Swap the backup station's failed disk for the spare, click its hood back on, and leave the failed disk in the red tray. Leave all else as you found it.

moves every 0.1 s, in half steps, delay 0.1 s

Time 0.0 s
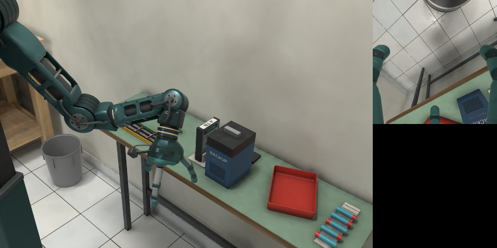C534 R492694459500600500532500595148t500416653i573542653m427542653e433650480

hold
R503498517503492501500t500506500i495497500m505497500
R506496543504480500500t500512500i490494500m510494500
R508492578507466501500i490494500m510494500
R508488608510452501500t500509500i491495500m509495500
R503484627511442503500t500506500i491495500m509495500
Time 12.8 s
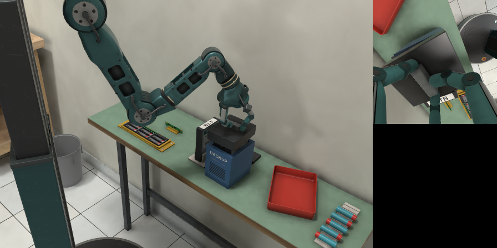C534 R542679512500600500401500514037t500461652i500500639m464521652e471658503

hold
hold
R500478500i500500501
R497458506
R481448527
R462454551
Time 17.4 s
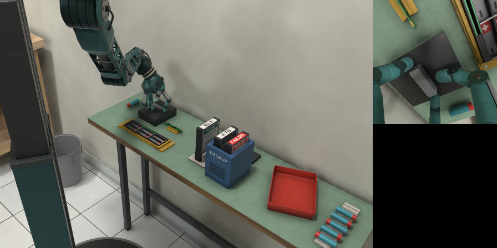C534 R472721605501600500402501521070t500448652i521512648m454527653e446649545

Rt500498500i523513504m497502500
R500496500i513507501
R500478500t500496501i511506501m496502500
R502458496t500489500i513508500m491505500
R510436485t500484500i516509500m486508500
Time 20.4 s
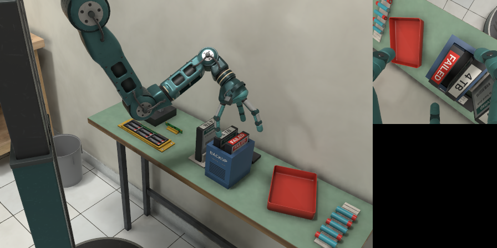C534 R552678509527593475432537563135t500424652i565538653m435538653e470658510

R514496485
hold
R498500501
hold
R500502500
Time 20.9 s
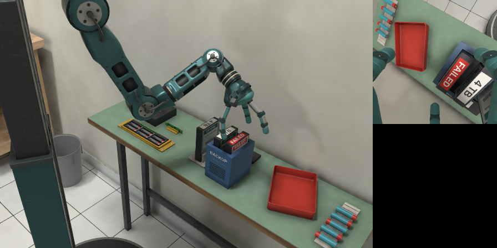C534 R554678507527593474433538564135t500424652i565538653m435538653e471658509

R500514500500498500500
R500530500
R500544500
R500548500t500504500i498499500m502499500
R498542501t500510500i493496500m507496500
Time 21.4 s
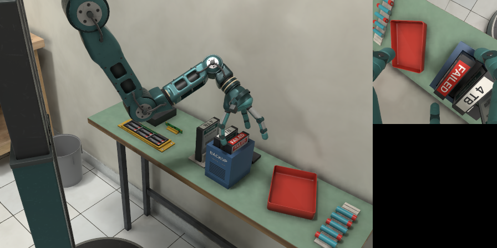C534 R554686507527593475432537563134t500425652i565538653m435538653e468659508

R500530500t500512500i490494500m509495500
R500514500t500510500i490494500m509495500
R500504500i490494500m509495500
Rt500504500i501501500m499501500
Rt500504500
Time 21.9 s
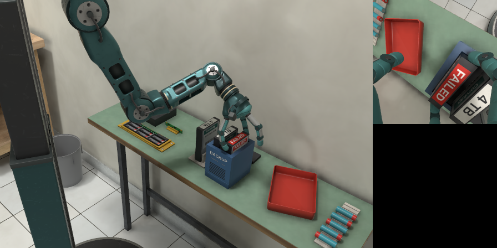C534 R554690507528593475432538563113t500439652i557533652m441534653e467659508

Rt500506500
Rt500507500
Rt500507500
hold
Rt500503500
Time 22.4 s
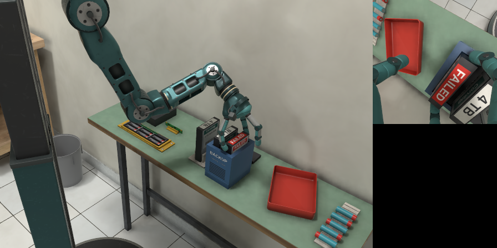C534 R554690507528593475432537563109t500448652i558534653m441534653e467659508

Rt500502500
hold
Rt500502500
hold
Rt500502500
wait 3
Rt500491500
Rt500501500i485491501m515492501
Rt500493500i498499500m502499500
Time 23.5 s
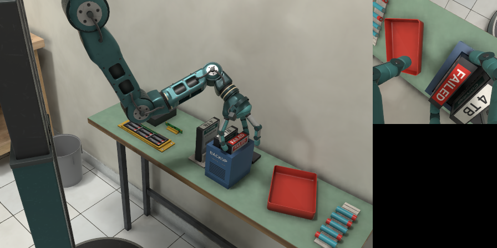C534 R554690507528593475432537563108t500446653i557533653m442534653e467659508

Rt500502500i501501500m499501500
Rt500504500
Rt500505500
Rt500504500
hold
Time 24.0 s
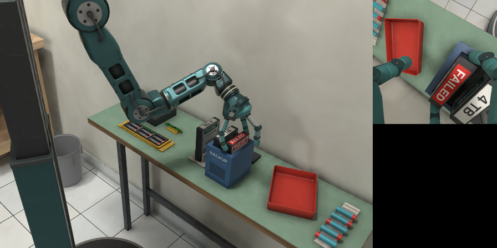C534 R554690507528593475432537563106t500452653i558534653m441534653e467659508

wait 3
Rt500506500
Rt500504499i492496501m508496501
Rt500520495i471483498m530483498
Rt500532489i451472489m549472490
Rt500534486i446469483m555468484
Rt500520491m554469484
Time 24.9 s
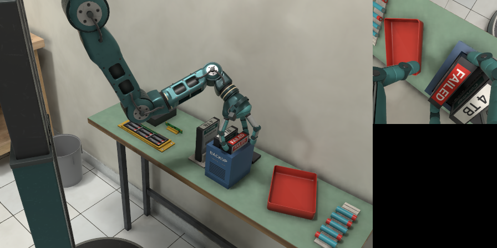C534 R554690507528593475432537563080t500484643i555532653m444532653e467659508

Rt500504499
R502492499t500496504
R503482498
R503472498t500499501
R502460499499500498500t500501499
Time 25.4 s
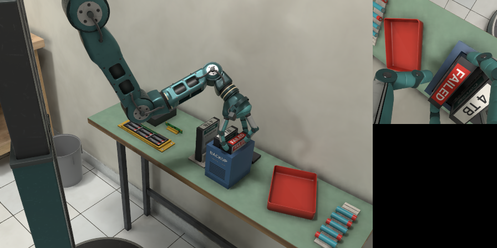C534 R554689507527593474432537563078t500486643i555532653m444532653e468659508

R499460498
R499464498
R500478500
hold
R500494500
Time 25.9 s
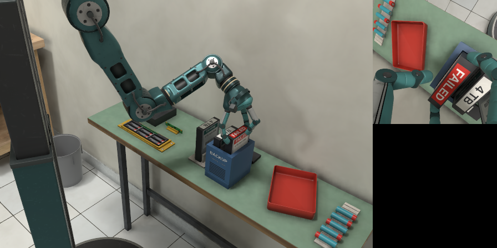C534 R554682507528592474432538563077t500488642i555532653m444532653e469658509

hold
hold
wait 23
R500476500
R500452500
R500428500
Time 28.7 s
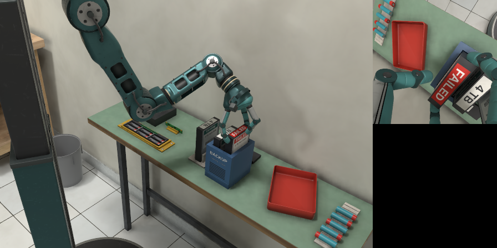C534 R554678507528592474432538563077t500488642i555532653m444532653e470658509

R497412499
R499404498
R505408497501498502500
R537440484501494502500
R572478469500490500500
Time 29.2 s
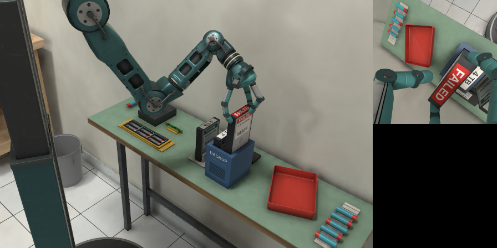C534 R556658507528592474431538562077t500488642i555532653m444532653e481652512

R590514460502486499500
R595534460502486499500
R595544460502486499500
R593544461503484498500
R591542462503484498500
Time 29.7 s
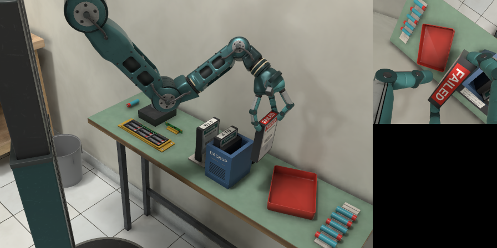C534 R580665496531593478424537554077t500488642i555532653m444532653e491646506

R591544462503486498500
R585554463503486498500
R576564468502488499500
R548578480501492497500
R523582492501494497500
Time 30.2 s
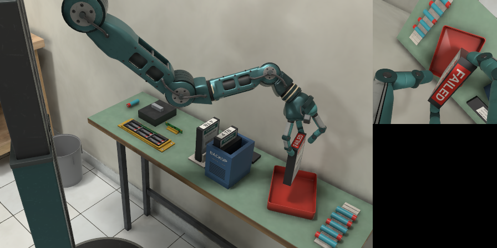C534 R603682487533593484419537545077t500488642i555532653m444532653e503636500

R504570500
R499546503
R498532504
R499524503
R499512503
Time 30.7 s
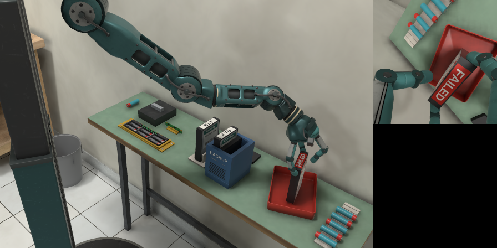C534 R604695486535592484419538544077t500488642i555532653m444532653e505633500

hold
hold
hold
hold
hold
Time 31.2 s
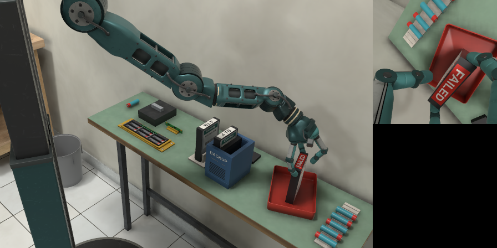C534 R604695487534593484418538544077t500488642i555531653m444532653e506633500

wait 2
Rt500498501i449470485m553470485
R497506499t500483508i463479495m538478495
Rt500457512i491495502m510494502
Rt500443509i509505500m492504500
Rt500456502i512507499m490506499
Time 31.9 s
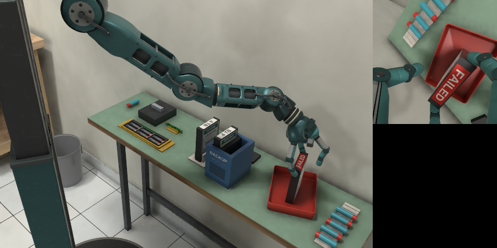C534 R604695487534593484418538544105t500450654i556533653m442534653e506633500

Rt500475498i512507499m490506499
Ri507504499m494503499
Ri501501500m499501500
Rm501499500
R500496500t500499500
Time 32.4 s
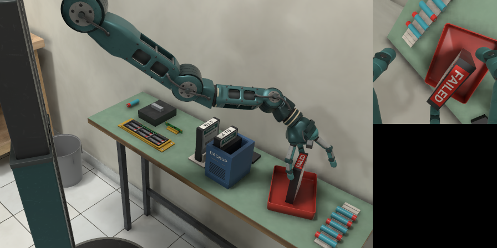C534 R603696487534593484418538544136t500425652i567538652m433539653e505634500

R500480500
R498458501
R484434509500502500500
R469422522499504498500
R440438541496506498500
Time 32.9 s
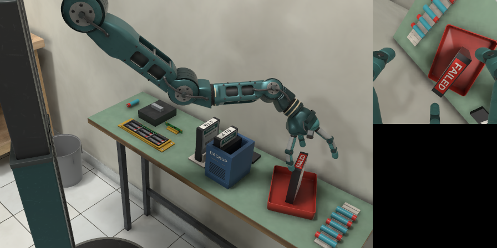C534 R599682489535592483420539545136t500424652i566538652m434538653e500639501

R420462557495508496500
R407486564495508496500
R406496565495508496500
R406502565495510496500
R407504564494510494500
